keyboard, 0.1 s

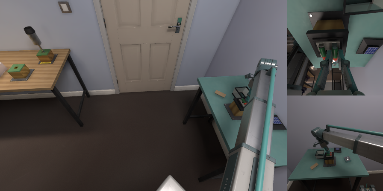R 684 699 528, 2 94 -33, 100 0 7, 12. Base. Camera 834, 0 78 62, 100 0 0

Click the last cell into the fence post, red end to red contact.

> x12
